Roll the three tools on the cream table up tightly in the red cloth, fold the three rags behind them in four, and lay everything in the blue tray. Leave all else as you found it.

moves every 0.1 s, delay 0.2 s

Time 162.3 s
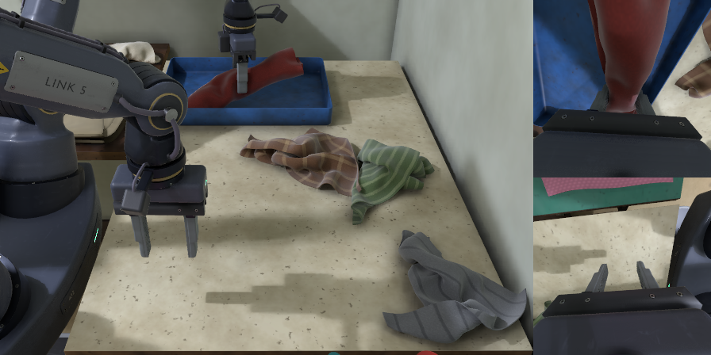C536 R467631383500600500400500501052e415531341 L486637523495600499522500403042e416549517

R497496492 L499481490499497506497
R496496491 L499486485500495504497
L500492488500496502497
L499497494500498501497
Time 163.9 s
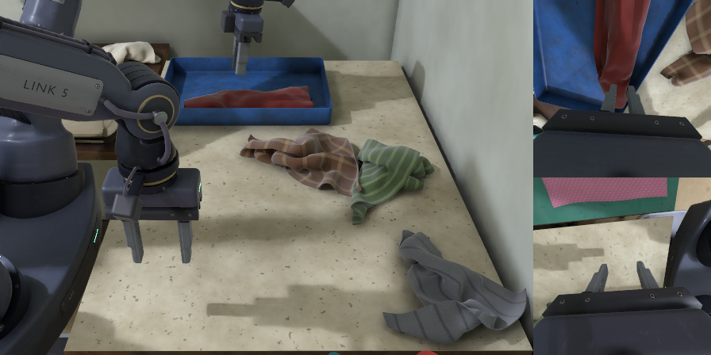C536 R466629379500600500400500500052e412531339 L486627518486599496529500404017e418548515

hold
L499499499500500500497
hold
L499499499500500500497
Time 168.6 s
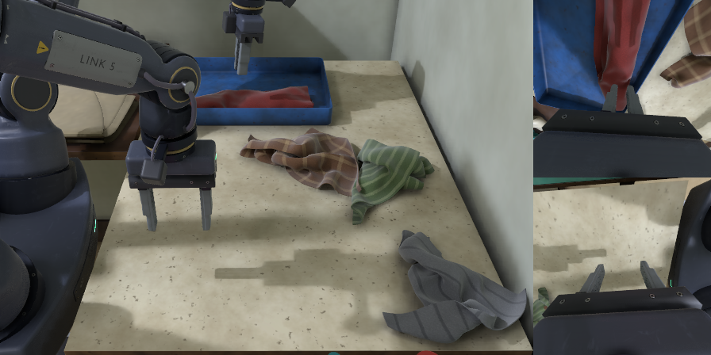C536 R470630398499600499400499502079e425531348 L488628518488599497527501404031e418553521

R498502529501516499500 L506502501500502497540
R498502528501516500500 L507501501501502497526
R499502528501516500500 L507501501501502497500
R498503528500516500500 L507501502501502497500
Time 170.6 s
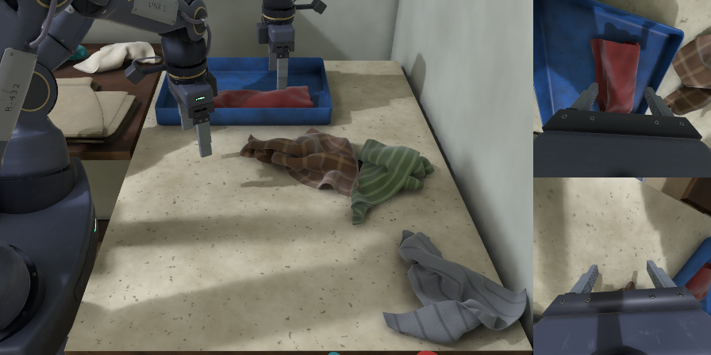C536 R469636465504600504464498593088e436541399 L508635525499600499517499401086e431564523

R499500512501506499500 L504500501
hold
R499499501
hold
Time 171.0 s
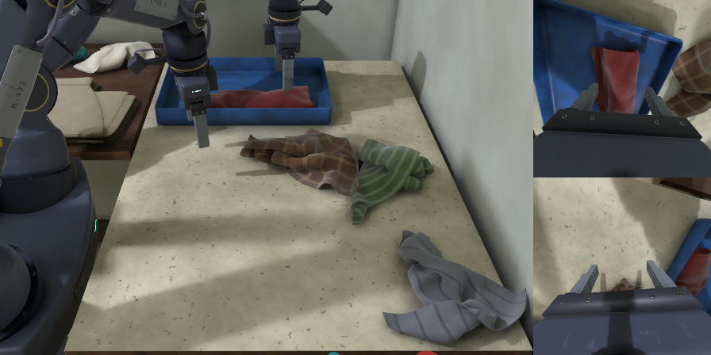C536 R468636470505600504471497596088e435543404 L510636525500600500516500401086e432565523

hold
L500501499
L500504499500499500500
L501509499
L501513500500498500500
L501516500
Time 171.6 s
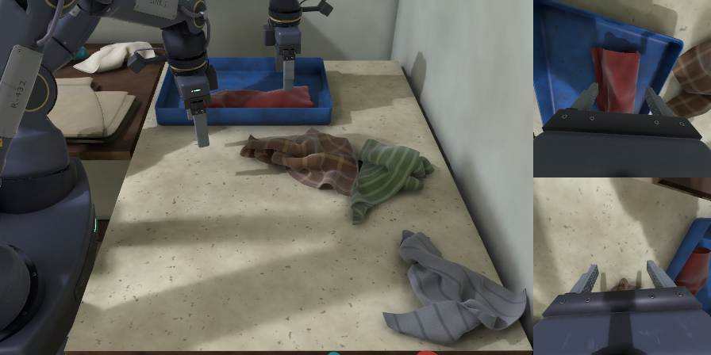C536 R469636470505600505471497596088e435543404 L510637525500600500517500401086e433566523

L501518500500498500500
L500518499
L500517499
L499514500
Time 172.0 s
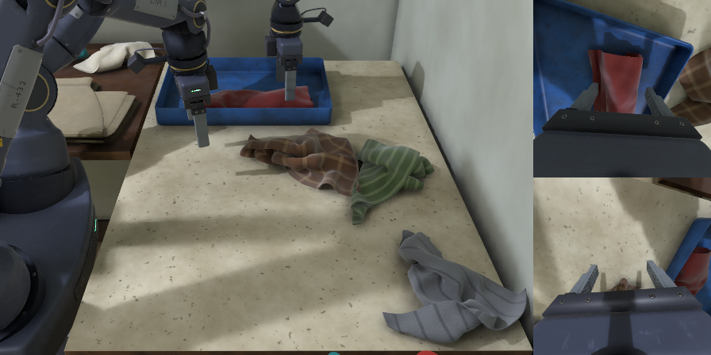C536 R469636470505600505471497596088e435543404 L511645526500600500519500402086e435569524

L499513500
L499508499
L500505498
L500501499
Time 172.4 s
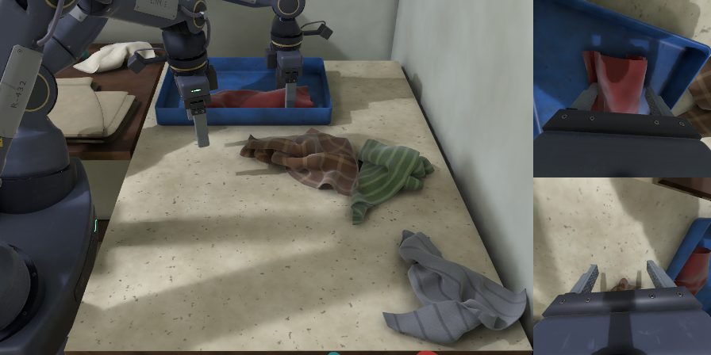C536 R469636470505600505471497596088e435543404 L511651526500600500519500402086e436572525

hold
hold
hold
L499499499500500500493
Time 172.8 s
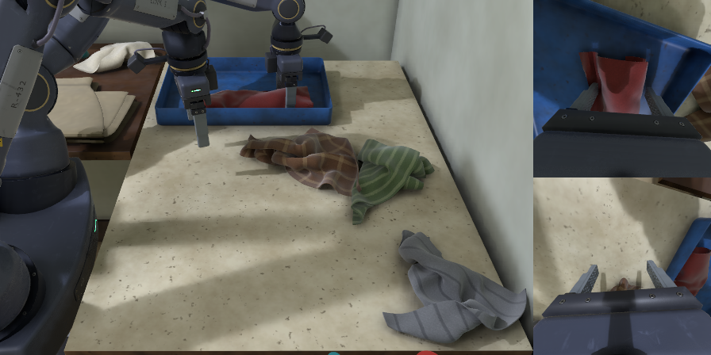C536 R469636470505600505471497596088e435543404 L511652526500600500519500402086e436572525

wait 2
L499499499500500500504
L499499499500500500504
L499499499500500500504
L500499499500500500504
L500499499500500500504
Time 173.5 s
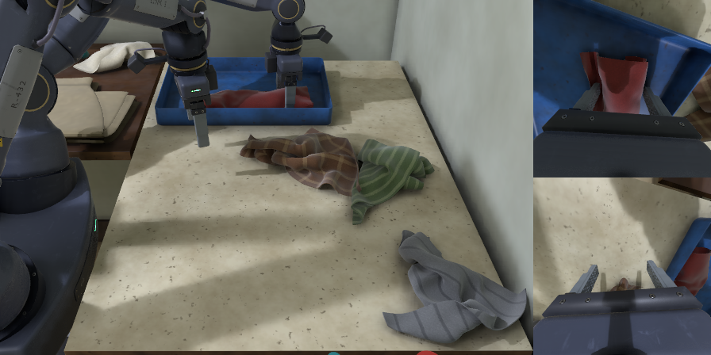C536 R469636470505600505471497596088e435543404 L511652526500600500519500402080e436572525

L499499498500500500504
hold
L499498499500500500504
L500498500500500500493
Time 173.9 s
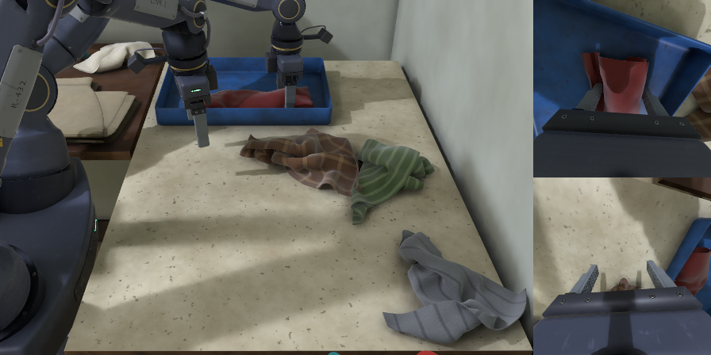C536 R469636470505600505471497596088e435543404 L511652526500600500519500402067e436572525

L500499499
hold
L499499499500500499493
hold
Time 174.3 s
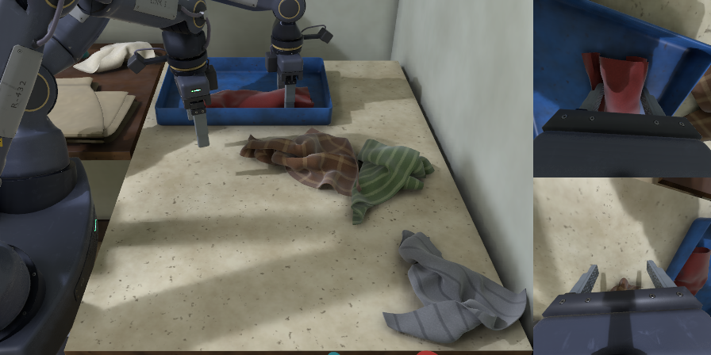C536 R469636470505600505471497596088e435543404 L511652526499600500519500402060e436572525

L499499499500500500493
hold
L499499499500500500493
hold
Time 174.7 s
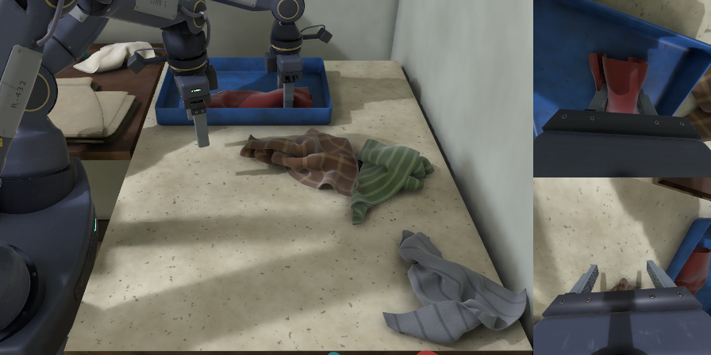C536 R469636470505600505471497596088e435543404 L511652526500600500519500402048e436572525

hold
hold
L499499499500500500493
L499499499500500500504
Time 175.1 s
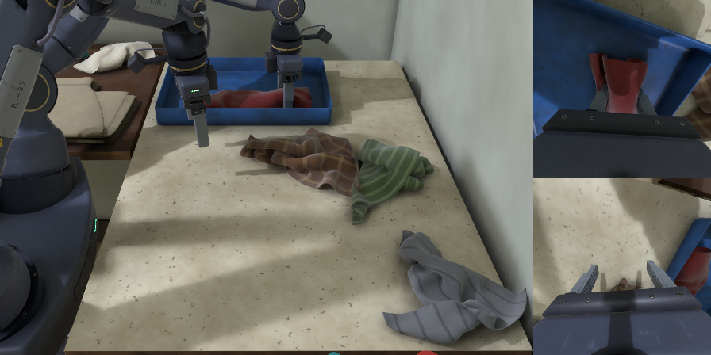C536 R469636470505600505471497596088e435543404 L511652526500600499520499402046e436572525

hold
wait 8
R499500499e501498502 Le501502503
Re501495503 Le502500503
Re502492505 L500500499e503496503
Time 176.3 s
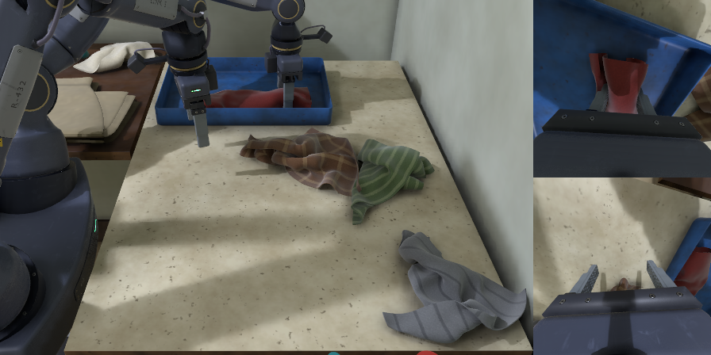C536 R468636470505600504471497596088e435543404 L511652526500600499520499402045e436572525

Re503490506 Le504493502
Re504488507 Le504491503
Re505488507 Le504491503
Re505487508 Le504490503
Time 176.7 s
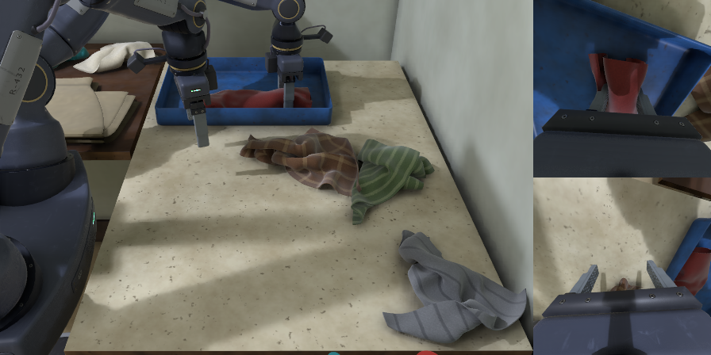C536 R468636470505600505471497596088e436539406 L511652526500600499520500402045e437569526

Re505487508 Le504490503
Re505487508 Le504490503
Re504488508 Le504491502
Re504489507 L499499499e504492502
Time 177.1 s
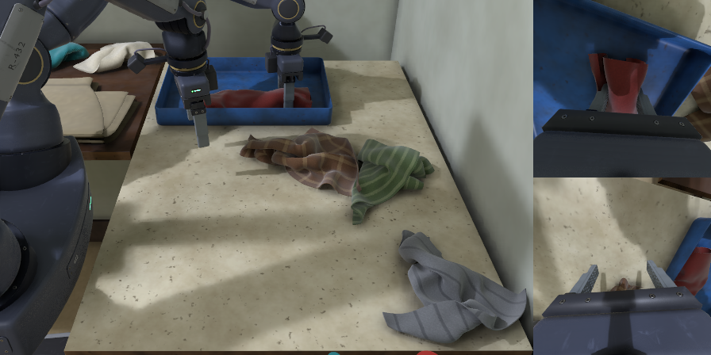C536 R468636470505600504471497596088e438533409 L511652526500600499520499402045e438565527

Re503492506 Le503494502
Re503493505 Le503495501
R500498499 L499498499
hold
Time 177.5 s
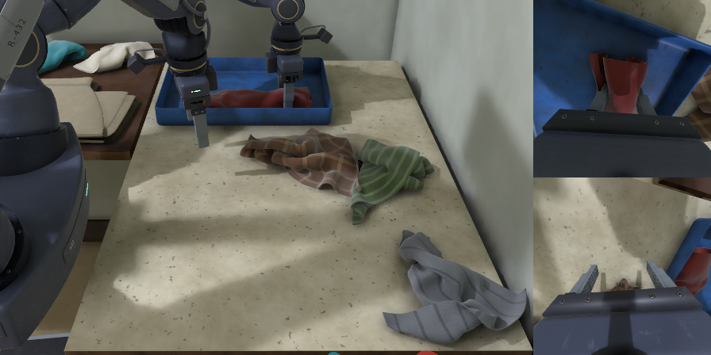C536 R468636470505600505471497596088e439529411 L511652526500600499520499402045e440561528

hold
hold
hold
L499498499501501500500
L499498500504501500500
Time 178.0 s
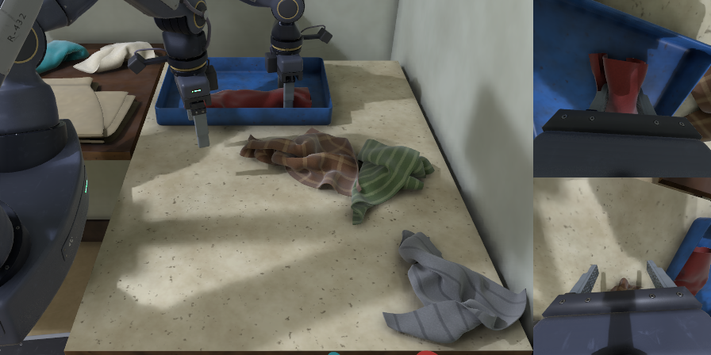C536 R469636470505600505471497596088e439529411 L511652526500600499520499402045e440561528

R499499499 L499497500508502500500
L499497500509502500500
L500496500510503500500
L499496500510503500500
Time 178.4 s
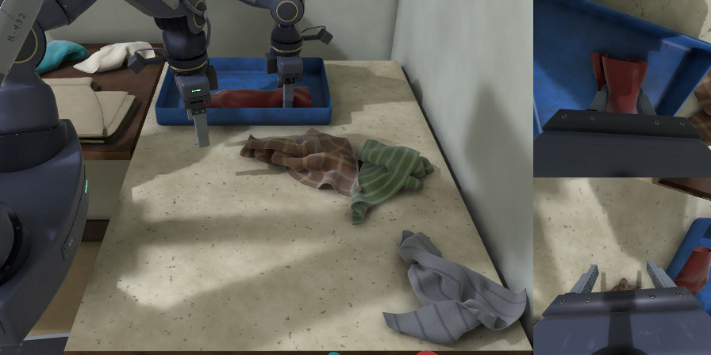C536 R469636470505600505471497596088e439529411 L511651526500600508518508402045e441558526

L499497500510502499504
L499498500
L500498499503501500500
L499498499501501500504
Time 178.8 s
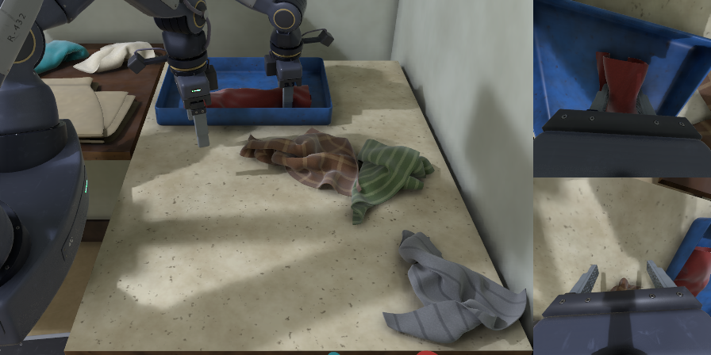C536 R469636470505600505471497596088e439529411 L511651526501598520517519403043e442555523

L499499499500501500500
L499498500500501500504
hold
L499498499500500500504
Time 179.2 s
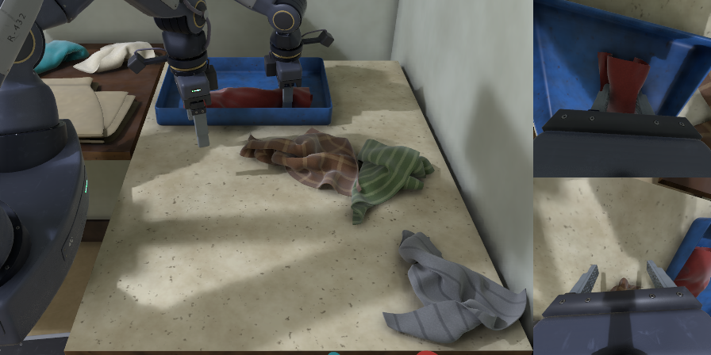C536 R469636470505600505471497596088e439529411 L511651526500598521516520403041e443555522

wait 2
L500499498
hold
Le504494494
L499499499e507487487
Le509484482
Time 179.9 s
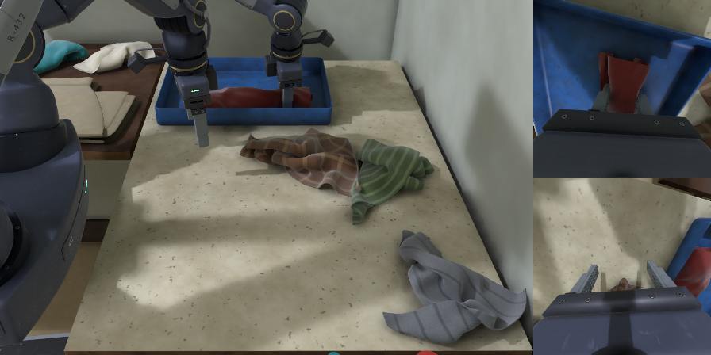C536 R469636470505600505471497596088e439529411 L511651526500598521516520403040e443554521

Le508486481
L499498499e509488481
Le509488480
Le509490480
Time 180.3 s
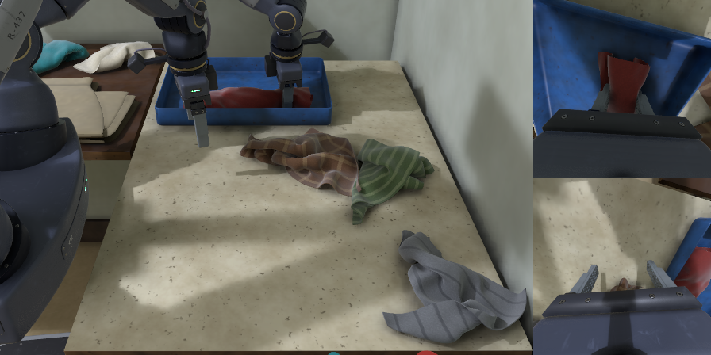C536 R469636470505600504471497596088e439529412 L511651526500598521516520403040e447548514

Le509491479
Le508494482
hold
hold
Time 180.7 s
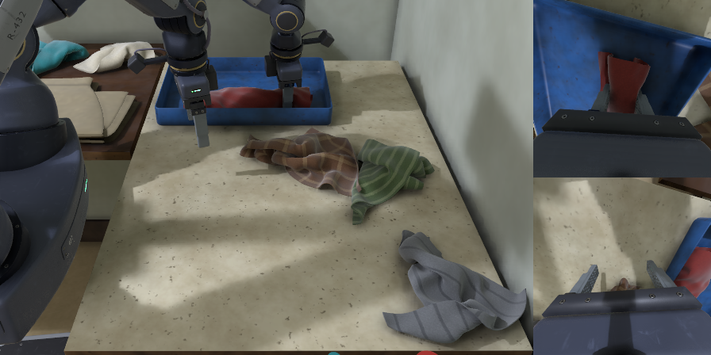C536 R469636470505600504471497596088e439529412 L511651526500598521516520403040e450544505

hold
R499499503501500500500
R499500508502501499500
R498500516503502499500
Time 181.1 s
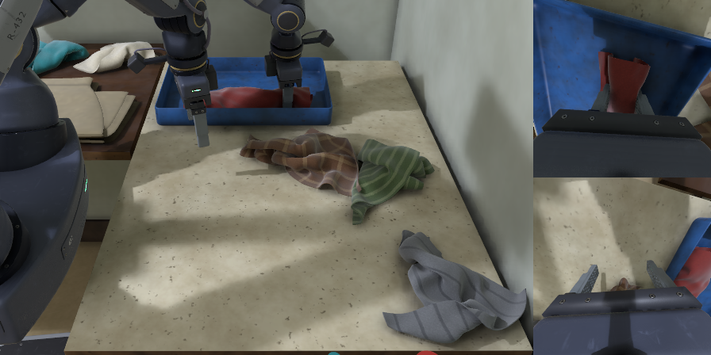C536 R469636471505600505471497596088e439529412 L511651526500598521516520403040e450544505

R498499523503503498500
R497499531504504498500
R497500534505504497500
R498500536506504497500
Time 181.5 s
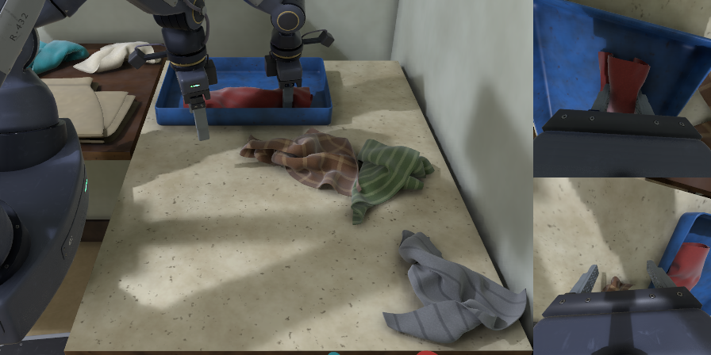C536 R468636482508599510476493597088e437532417 L511651526500598521516520403040e450544505

R499499536505504497500
R500500535504504498500
R501500534503503498500
R502500533503503499500
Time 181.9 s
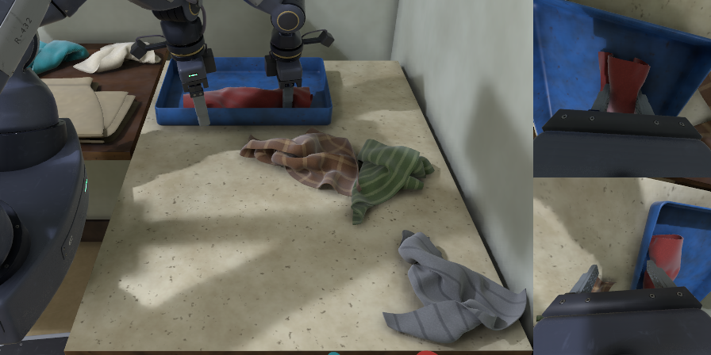C536 R468636495512598514480488597088e435538425 L511651526500598521516520403040e450544505

R502500534503503499500
R503501533503503499500
R503501532502502499500
R503500530502502499500
